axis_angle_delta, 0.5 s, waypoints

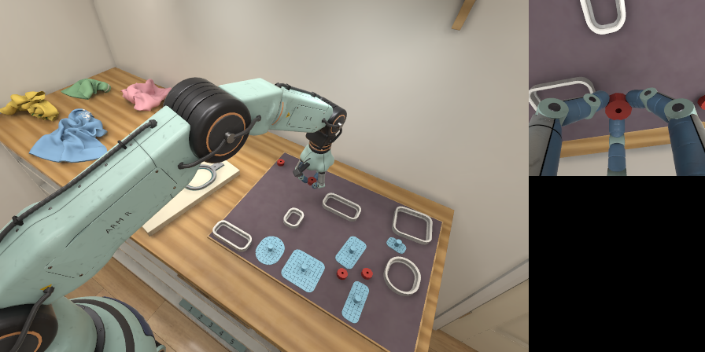R 661 -178 929, 9 0 -100, 66 75 6, 21, tips 0 -18 146, 17 10 146, -16 9 146. Base. Camera 78 -337 1551, 60 34 -72, 53 -85 4

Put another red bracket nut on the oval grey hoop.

position: -1.6 14.2 0.2; rotation: -0.05 0.05 1.00 48.8; gripper: 0.6; thumb: 0.0 1.1 -0.5; index: -1.7 -1.0 -1.0; middle: 1.5 -0.7 -0.8
base: 0.0 0.0 0.0
